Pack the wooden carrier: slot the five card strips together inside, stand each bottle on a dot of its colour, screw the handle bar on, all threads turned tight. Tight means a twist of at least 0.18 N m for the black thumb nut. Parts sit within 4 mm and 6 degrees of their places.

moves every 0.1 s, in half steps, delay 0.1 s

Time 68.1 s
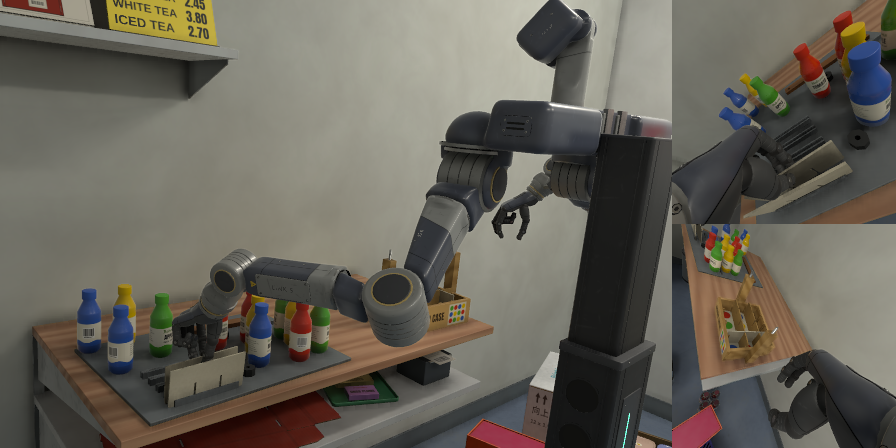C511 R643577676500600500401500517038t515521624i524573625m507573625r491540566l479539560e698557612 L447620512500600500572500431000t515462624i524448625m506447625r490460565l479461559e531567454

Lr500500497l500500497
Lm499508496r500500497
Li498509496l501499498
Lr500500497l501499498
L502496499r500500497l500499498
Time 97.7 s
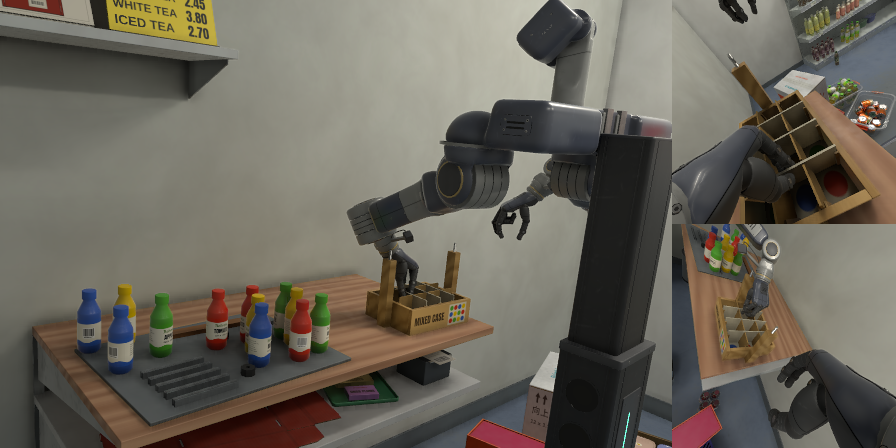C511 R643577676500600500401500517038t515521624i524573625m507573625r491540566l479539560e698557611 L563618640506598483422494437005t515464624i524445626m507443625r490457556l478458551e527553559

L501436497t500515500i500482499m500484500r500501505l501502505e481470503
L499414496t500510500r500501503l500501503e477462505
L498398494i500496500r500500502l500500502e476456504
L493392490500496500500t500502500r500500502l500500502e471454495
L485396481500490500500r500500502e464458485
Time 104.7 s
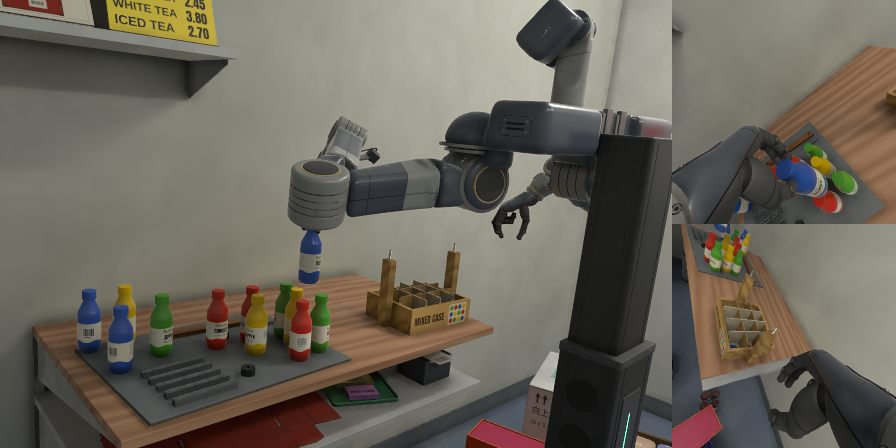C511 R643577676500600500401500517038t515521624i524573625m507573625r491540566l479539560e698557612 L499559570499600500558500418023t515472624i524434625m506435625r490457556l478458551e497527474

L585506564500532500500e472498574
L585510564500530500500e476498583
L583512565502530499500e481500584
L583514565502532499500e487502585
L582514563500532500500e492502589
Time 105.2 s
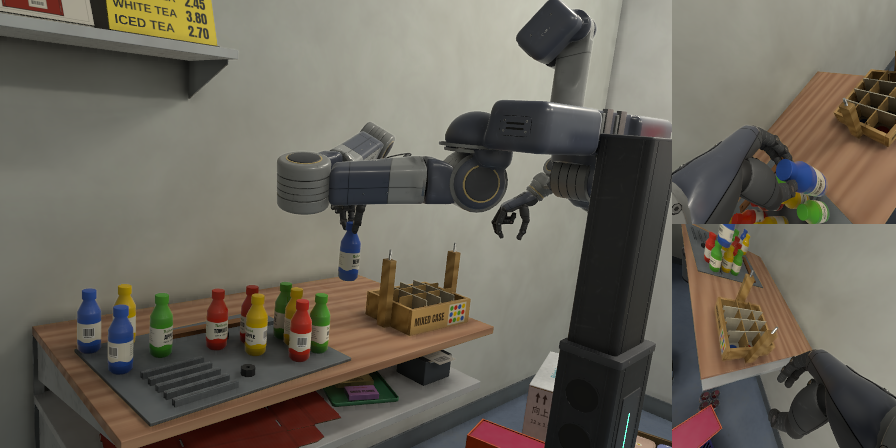C511 R643577676500600500401500517038t515521624i524573625m507573625r491540566l479539560e698557612 L522563589500600500531500405023t515472624i524434625m506435625r490457556l478458551e491527496

L584514562500530500500e499502597
L585514564502530499500e505506595
L585512564502530499500e511506593
L582512563502530499500e520506592
L584514562502532499500e525506589
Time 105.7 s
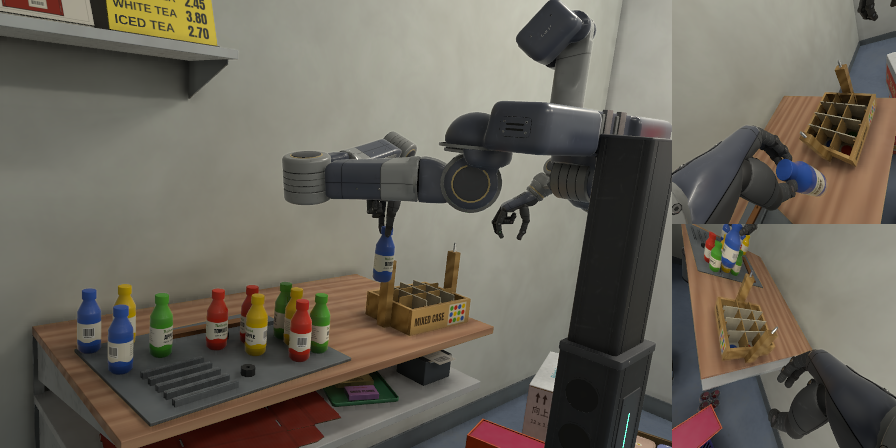C511 R643577676500600500401500517038t515521624i524573625m507573625r491540566l479539560e698557612 L545567607500600500503500400023t515472624i524434625m506435625r490457556l478458551e493528522

L584514562500532500500e532508589
L582514563500530500500e538510587
L582512563503530501500e541506581
L583514560502530499500e545504576
L581512561502530499500e554508575
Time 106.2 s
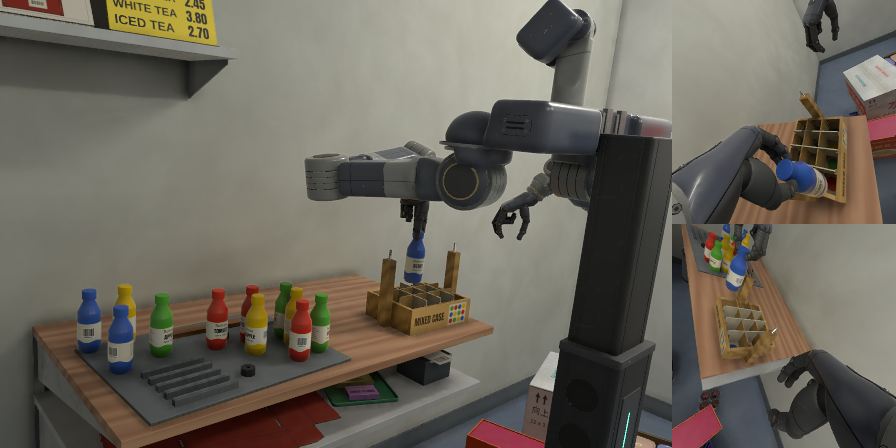C511 R643577676500600500401500517038t515521624i524573625m507573625r491540566l479539560e698558612 L568572625500600499473499404023t515472624i524434625m506435625r490457556l478458551e504529546

L582512563502532499500e559510571
L584514562502532499500e568510570
L582512563502530499500e571510564
L581512561502530499500e579508561
L576514557502528499500e581510554
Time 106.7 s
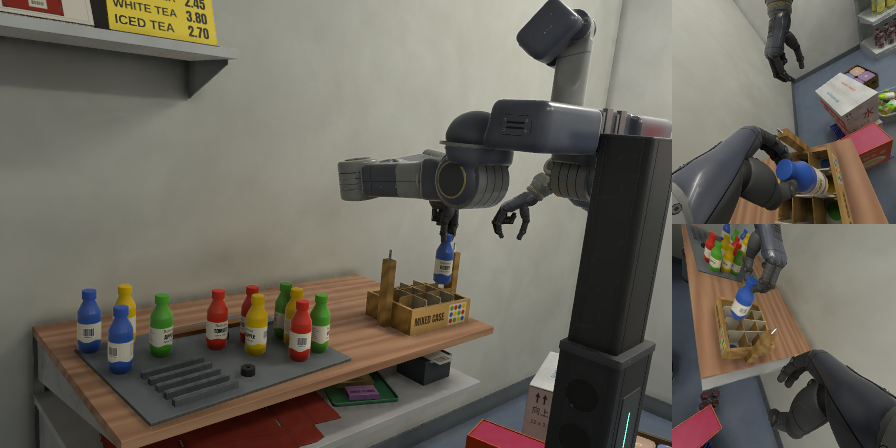C511 R643577676500600500401500517038t515521624i524573625m507573625r491540566l479539560e698558611 L591576643500600499446499416023t515472624i524434625m506435625r490457556l478458551e523531564

L554520541503520501500
L528528520503512501500
L508520504
L499508498
L498502497
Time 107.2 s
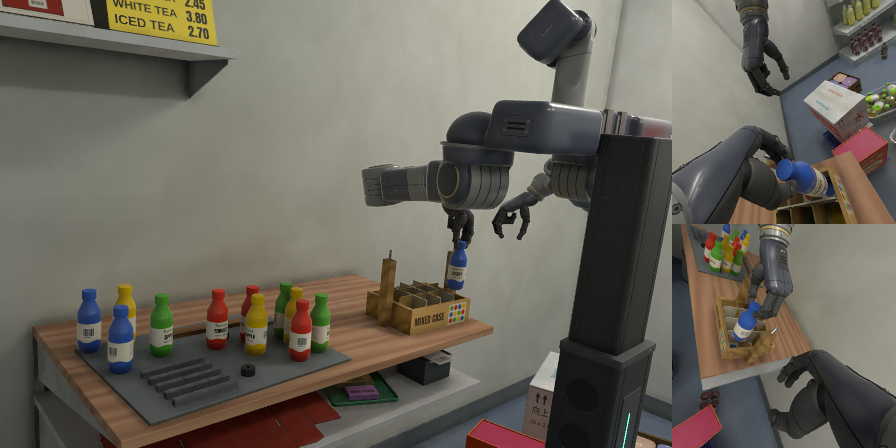C511 R643577676500600500401500517038t515521624i524573625m507573625r491540566l479539560e698558612 L599582649500600500438500422023t515472624i524434625m506435625r490457556l478458551e532535569

hold
hold
hold
hold
hold
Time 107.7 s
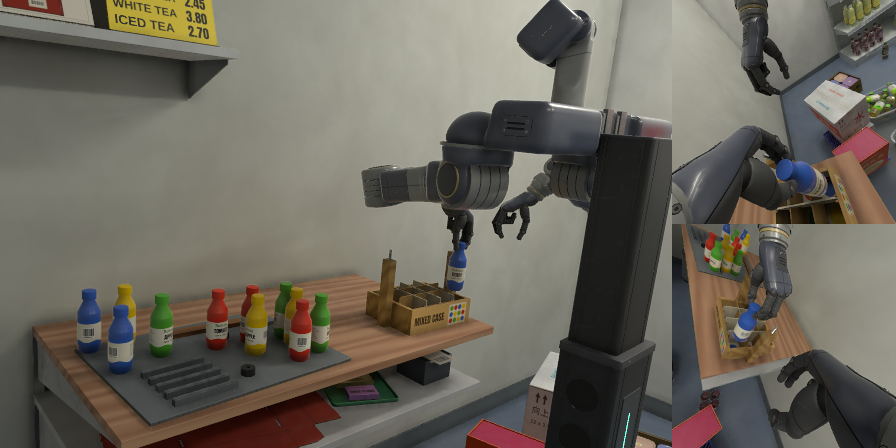C511 R643577676500600500401500517038t515521624i524573625m507573625r491540566l479539560e698558612 L599582650500600500438500422023t515472624i524434625m506435625r490457556l478458551e532535569

L498494494
hold
hold
L499498496
hold
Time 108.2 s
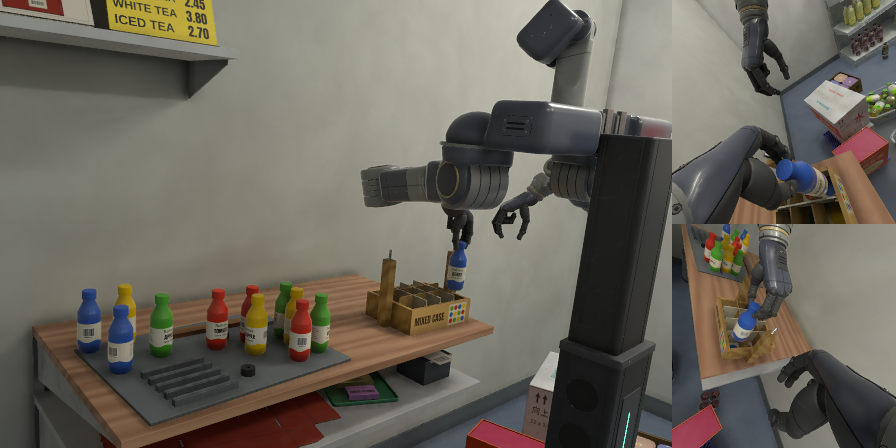C511 R643577676500600500401500517038t515521624i524573625m507573625r491540566l479539560e698558612 L599582649500600500438500422023t515472624i524434625m506435625r490457556l478458551e532535569

hold
L499504496
L501510497
L501518497
L499522496
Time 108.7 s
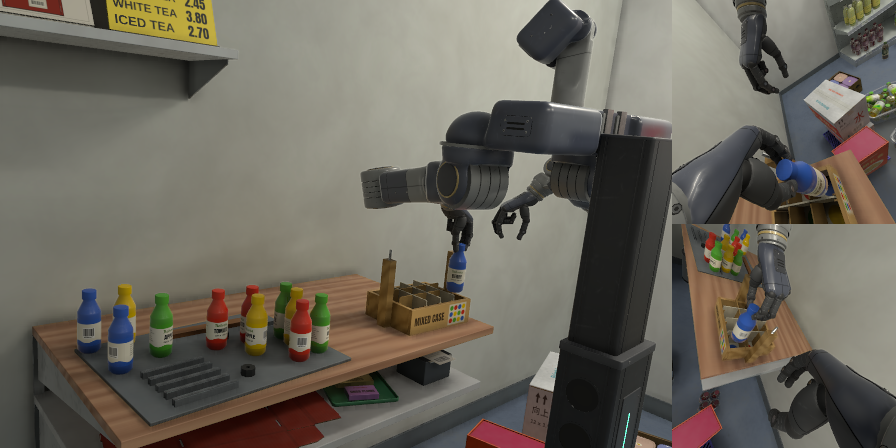C511 R643577676500600500401500517038t515521624i524573625m507573625r491540566l479539560e698558612 L599585649500600500438500422023t515472624i524434625m506435625r490457556l478458551e532536569

L498532497499500498500
L497538499
L499544498499500498500e508520497
L498546497499500498500e508520497
L498544497e508522497
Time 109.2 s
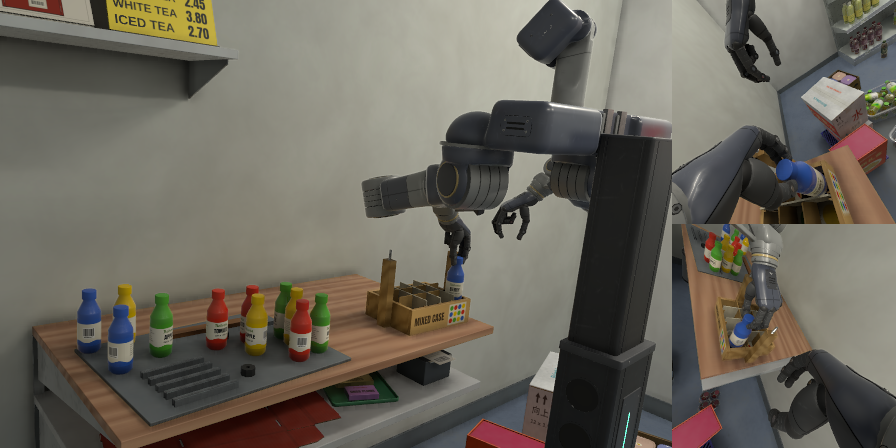C511 R643577676500600500401500517038t515521624i524573625m507573625r491540566l479539560e698557611 L598596650501600499438500422023t515472624i524434625m506435625r490457556l478458551e534542568

L499538498501500497500e509518499
L499528498e509516499
L498520497
L499510496
Lt500487496m500505498
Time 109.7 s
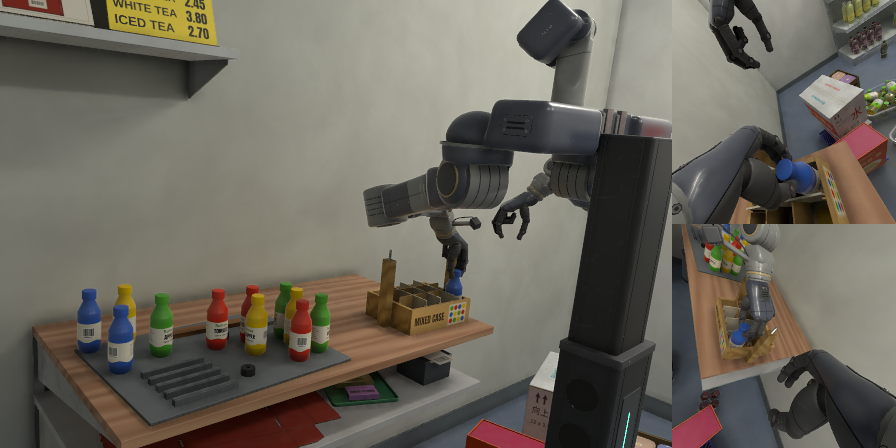C511 R643577676500600500401500517038t515521624i524573625m507573625r491540566l479539560e698557611 L598603650503600499438501422023t515472624i524434625m506435625r490457556l478458551e535546567

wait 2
Lt500493499i499505499m500503499
L499500496t500500501i500499500m500500501
Lt500501500i500498500m500498500
L498498497t500502500i500497500m500497500
L498492497t500503500i500496500m500496500
L499482496t500507500i500493500m500493500r500501502l500501501
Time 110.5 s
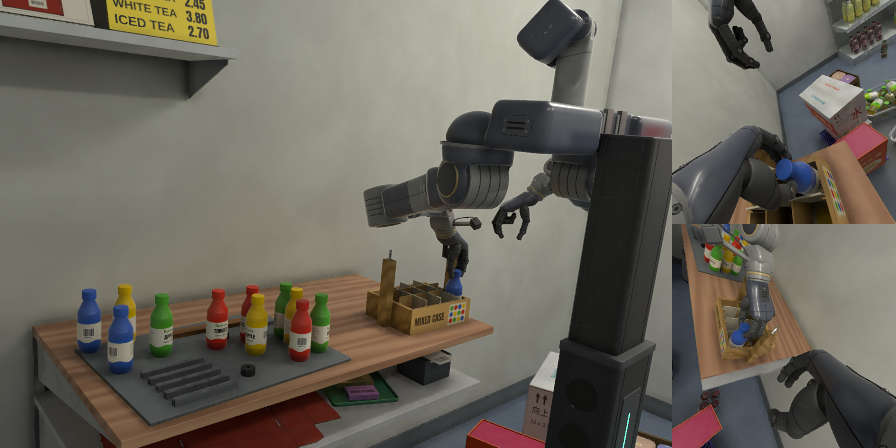C511 R643577676500600500401500517038t515521624i524573625m507573625r491540566l479539560e698557611 L598603650502600499438500422028t515475625i524431626m507432625r490457556l478458551e535546567

L496464491500498500500i500495500r500503503l501503503
L487446484500496500500r500502506l500501504
L464440464500490500500r500501504l500501503e449472481
L443444442500484500500l500499504e425472463
L428458430498478501500r500500502l501501504e420480448
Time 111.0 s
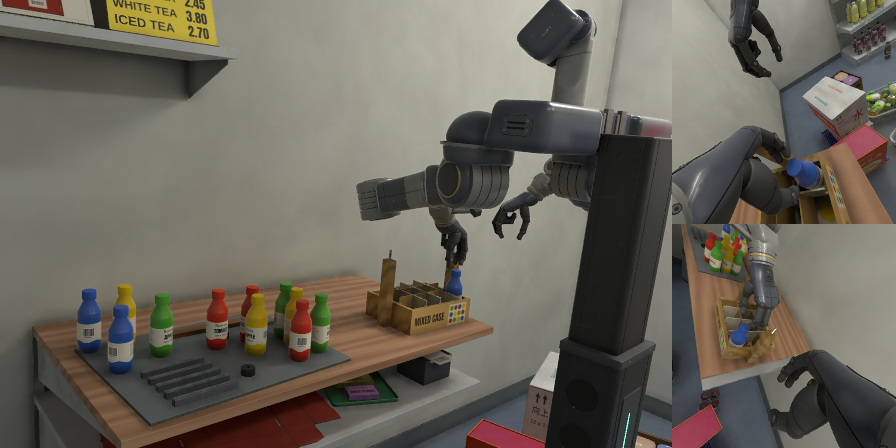C511 R643577676500600500401500517038t515521624i524573625m507573625r491540566l479539560e698558611 L593592645502600499442501418040t515481624i524425626m507426625r490460561l478460555e523540563

L423472426498476501500l501501504e423488438
L418482427500476500500r500500502e428494430
L417488428500476500500r500500502
L415492429498476501500r500500502
L413496430498476501500r500500502e450504418
